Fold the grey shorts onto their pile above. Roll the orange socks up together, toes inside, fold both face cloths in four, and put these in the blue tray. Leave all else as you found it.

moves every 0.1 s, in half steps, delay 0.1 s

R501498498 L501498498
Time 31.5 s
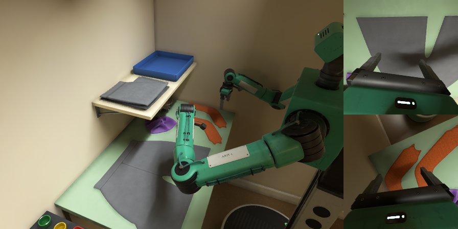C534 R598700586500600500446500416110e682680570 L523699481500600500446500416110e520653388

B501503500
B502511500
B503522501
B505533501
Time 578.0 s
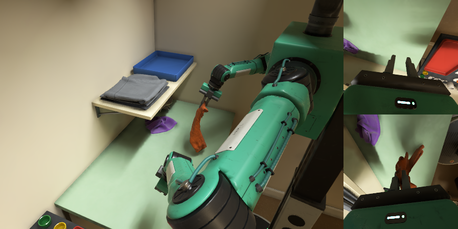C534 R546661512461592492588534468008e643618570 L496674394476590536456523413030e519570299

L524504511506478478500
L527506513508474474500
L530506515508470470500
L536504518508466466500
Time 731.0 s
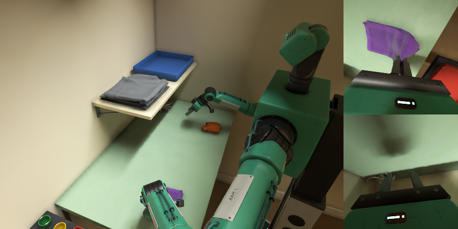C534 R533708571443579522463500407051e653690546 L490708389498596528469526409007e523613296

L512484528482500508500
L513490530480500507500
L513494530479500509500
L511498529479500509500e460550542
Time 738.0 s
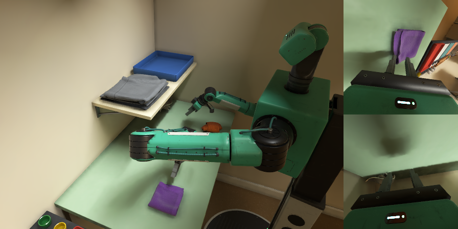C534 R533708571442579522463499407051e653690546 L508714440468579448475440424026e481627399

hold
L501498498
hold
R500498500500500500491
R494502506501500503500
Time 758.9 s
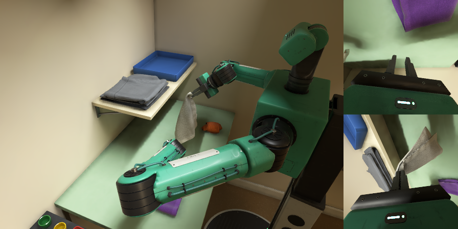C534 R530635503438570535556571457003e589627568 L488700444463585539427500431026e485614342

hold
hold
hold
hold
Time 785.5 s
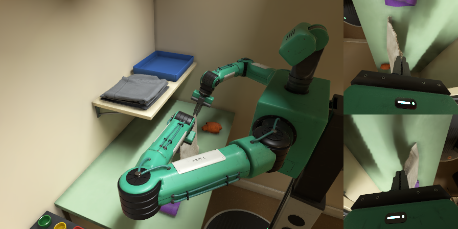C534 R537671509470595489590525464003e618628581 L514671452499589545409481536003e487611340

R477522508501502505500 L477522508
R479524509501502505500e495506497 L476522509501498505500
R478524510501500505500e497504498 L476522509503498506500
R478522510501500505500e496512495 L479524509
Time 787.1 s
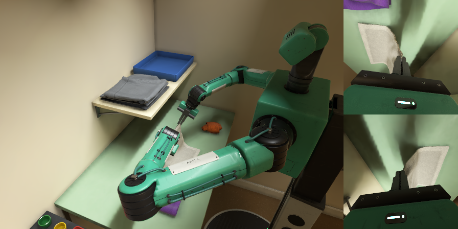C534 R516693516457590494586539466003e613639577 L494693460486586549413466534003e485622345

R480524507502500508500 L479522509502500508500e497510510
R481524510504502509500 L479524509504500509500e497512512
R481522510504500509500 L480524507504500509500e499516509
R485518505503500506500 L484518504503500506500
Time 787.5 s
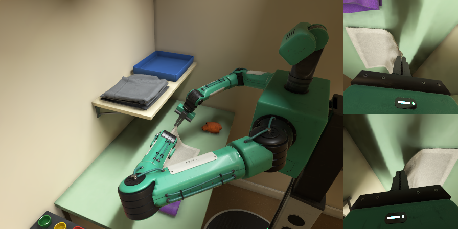C534 R511698518452588496583544466003e613642576 L489698462481584551414461534003e485624347

R489510503 L491510504
R497504501501500503500 L497504501501500503500
hold
hold
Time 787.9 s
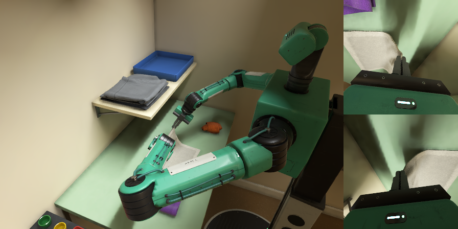C534 R508701519449586497582547467003e612644575 L486702463479583552416458533003e485626347

hold
hold
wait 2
R508500498501500503500 L505500499501500503500
R515504495 L511504497
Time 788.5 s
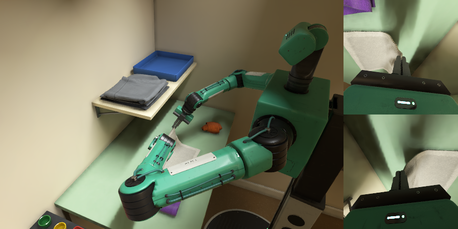C534 R509701519449586497582547467003e612644575 L486701463479583552416457533003e485626347

R521508491501500505500 L517508494501500505500
R527508490503500506500 L521510491503500506500
R531510490503500506500 L524512491503500506500
R532512488502502508500 L524510491502500508500
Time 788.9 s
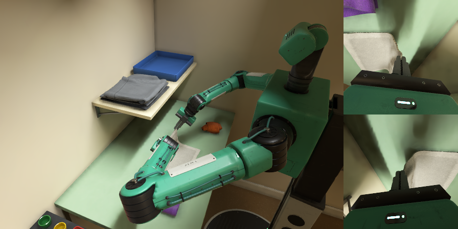C534 R512703518446584498580550468003e616646575 L489703462476581553417454533003e486629346

R530514487502500508500 L524512491502500508500
R529514489503500506500 L524512491505500507500
R528512488503500506500 L525512489505500507500
R528514488504500509500e519512499 L525512489502500508500
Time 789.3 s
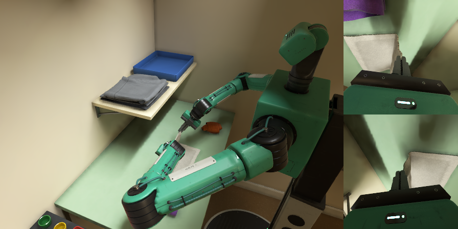C534 R519706516442582500578555469003e621649575 L494706460472579555420449532003e487633345

R529514489504500509500 L524512491502500508500
R529514489502500508500 L524514491502500508500
R529514489503500506500 L525514489502500508500
R528514488503500506500 L527514490504500509500
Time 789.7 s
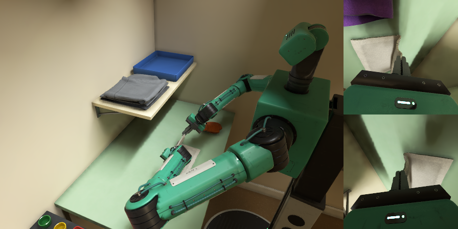C534 R524709513438578502574560470003e626652575 L499709458468576556423445531003e489638343

R528516488504500509500 L525516489505500507500
R527516490504500509500 L525516489503500506500e508520502
R527516490502500508500 L524516491502498508500e504520505
R527518490502500508500 L524518491501498510500
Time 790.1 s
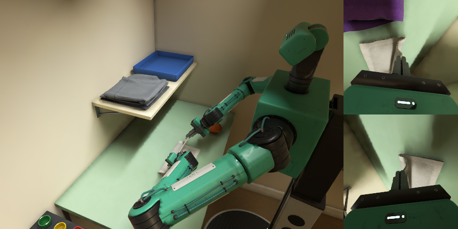C534 R530713511433575504571565472003e631656574 L504713456464573558426440529003e491643342

R525520489503500506500 L524520491501498510500
R524518491505500507500 L524518491501498510500
R524520491504500509500 L522520490500498507500
R524522491502500508500 L521522491500498507500
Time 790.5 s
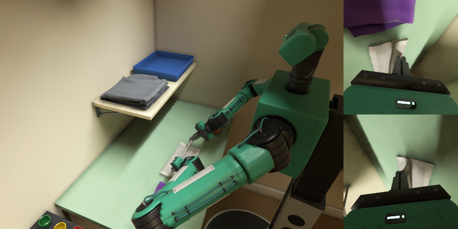C534 R535717509430571505567569473003e636660573 L509717454458570558429435528003e493649343

R524522491503500506500 L521522491499498509500
R521522491503500506500 L521524491499496509500
R521524491502500508500 L521524491499496509500
R521524491502500508500 L518522492501498510500
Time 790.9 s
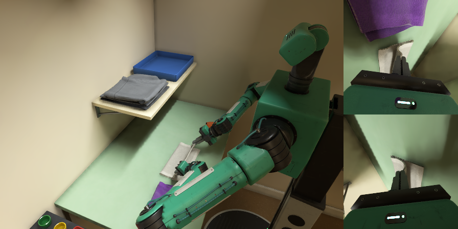C534 R539722507426567507564573474003e641664571 L513722452453567557433431526003e495655344

R517518494503500506500 L516516493
R511510497 L512512495500498504500
R505504499
hold
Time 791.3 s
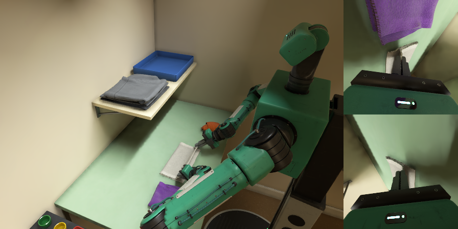C534 R543726506423564508561576475003e645667569 L516726451450565557436428525003e498660345

R501500498
L501498498
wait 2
L501498498
L499500497
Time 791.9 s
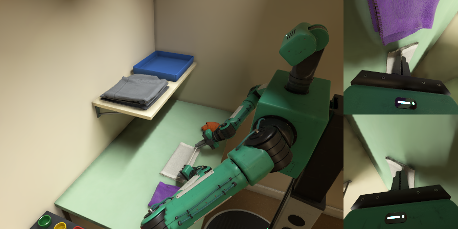C534 R543726506424564508561576475003e645668569 L516726451449565556436428525003e498660345

hold
hold
hold
R505498499501500503500 L504498498
R509500496 L506500497502500501500
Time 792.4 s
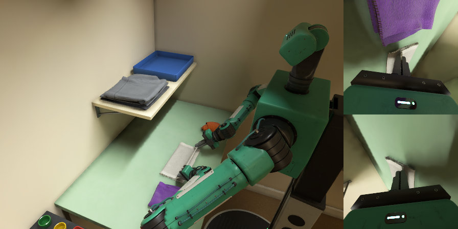C534 R543726506423564508561576475003e645668569 L516726451449565556436428525003e498660345

R510500494501500503500 L508500498502500504500
R509500496501500503500 L506500497
L504500498
R503500499
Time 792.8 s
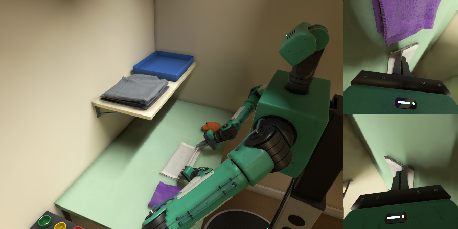C534 R545727505422563508559577476003e647668568 L517727450448564557437427525003e499661345

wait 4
R501498498
hold
R501498498
hold
hold
R501498498500500500520 L502498501500500500519
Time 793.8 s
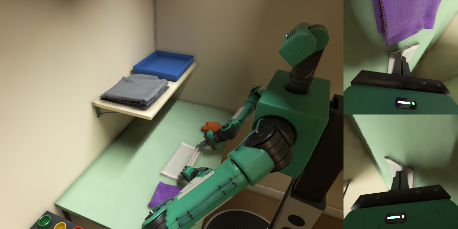C534 R544727505422563508559577476003e647668568 L517727450448564557437427525003e499661345

R501496498
Re494494503 L501496498
hold
R502498501
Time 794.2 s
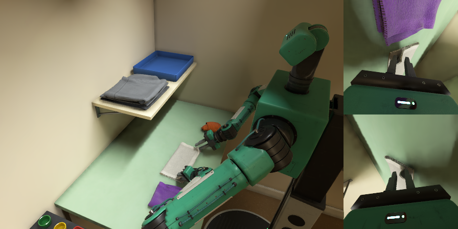C534 R544726505422563508559577476023e647668568 L517727450448564557437427525022e499661345

R503496499 L502496501
hold
hold
L501496498
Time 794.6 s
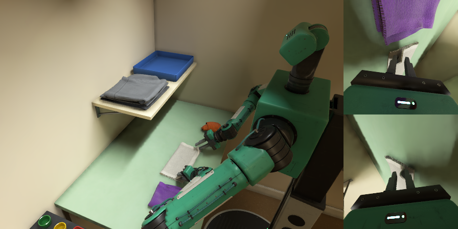C534 R545726505422563508559577476023e646668568 L517726450448564557437427525022e499661345

R501496498
L501498498
hold
hold
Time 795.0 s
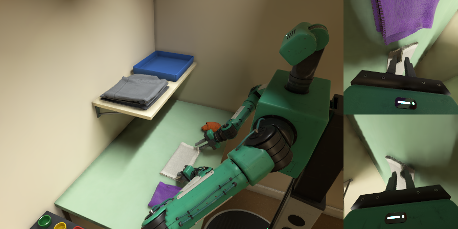C534 R544726505422563508559577476023e646667568 L517726450448564557437427525022e499661345

R506496501 L504494493
R513490501 L507490488e496490495
R521484503 L512486484
R526482503 L515482478
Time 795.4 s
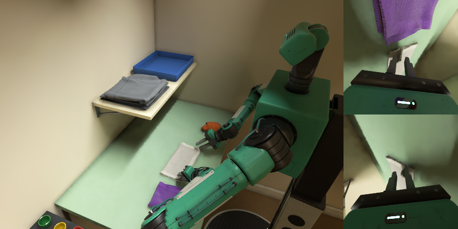C534 R546724505422563508559577476023e647667569 L517725449448564557437427525022e498660344

R528482504 L515480474
R529480503 L514478476
R528480504 L514480476
R526480503 L513480477
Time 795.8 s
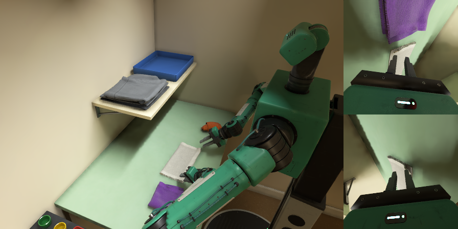C534 R552721506422563508559577476023e652664570 L520721444448564557437427525022e499658340

R520484502 L511484481
R513490501 L510490487
L504496493
R503498499
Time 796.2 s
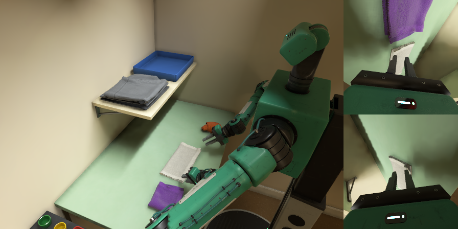C534 R555718507422563508559577476023e656661572 L522718440448564557437427525022e500656336

hold
hold
R499494495499506497540 L499492497499496497538
R492488491497512494540 L497484494498488492500
R486482485493518492540 L492476486497480485500
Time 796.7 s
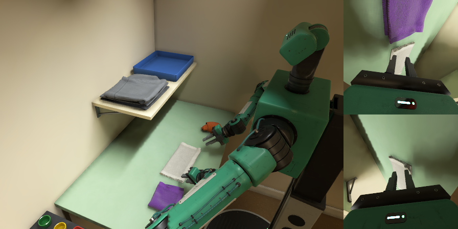C534 R555718506423563509560576474024e655662571 L522718440448564556436427524036e500656336

R481480480491524488500 L488470484495476481500
R481480477490526485500 L488468481496474479500e487478502
R479480476490526485500 L488470481496474479500
R479482476490526485500e428534472 L487472479496472479500
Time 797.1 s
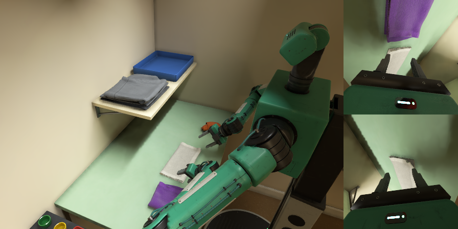C534 R551714503431570516561569460064e645668568 L520712437449573546424437515060e499653336

R480484475490528485500e428532468 L487470479494472478500
R479484476492528486500e431532463 L487472479494474478500
R478486474490526485500e435532460 L488474477496474479500
R478490474489526487500e436530459 L486476476496474479500
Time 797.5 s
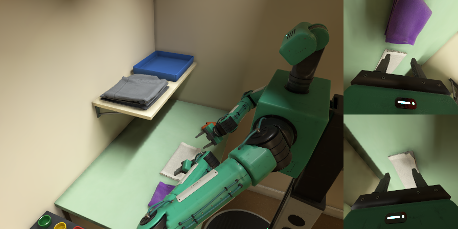C534 R546711498443579524558559444064e631675561 L516706433454582533413451500060e497648335

R478490474489526487500e438528455 L484476475495474481500
R476490474492526486500 L486480476495472481500
R476492474490526485500 L487482474494472478500
R477494473490526485500 L485484473494474478500
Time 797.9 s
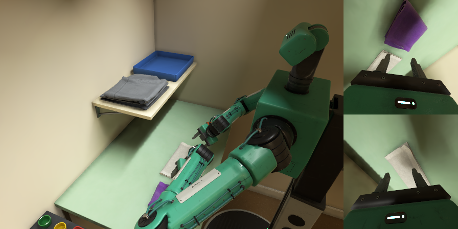C534 R541709492457586527551548429064e617682552 L513702428461589522408464484060e496643332

R477494473489526487500 L484484472496474479500
R476496470491526488500 L485486473496474479500
R475498472491526488500 L485488473498472480500
R475498472489528491500 L484492472502474480500
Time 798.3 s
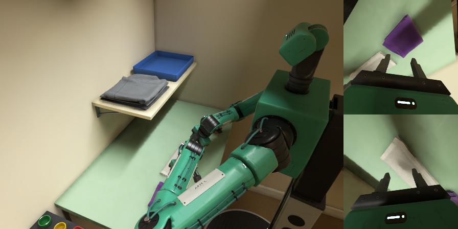C534 R535708486471592527541538417064e607686540 L509699422473595512408478467060e497637327

R475500472489530496500e457498466 L483494469507474481500
R473502471490532497500e454486480 L484492468509474480500
R471502470489532498500e456486477 L484492468511472481500
R471506470489530498500e465494468 L482494467510472483500
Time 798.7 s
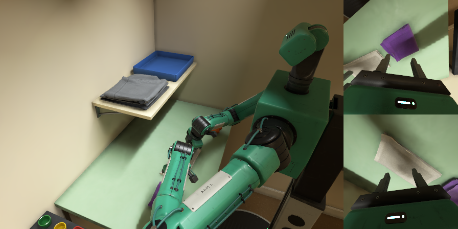C534 R529708480482595525523529407064e597687532 L505697415485598512415493449060e502631317

R472508468489530498500e470498464 L481494466510474483500
R471510467489530498500e468496468 L482494464511474481500
R469512466489530498500e465490473 L481496461511474481500
R469514466489532498500e466486476 L481496461511474481500
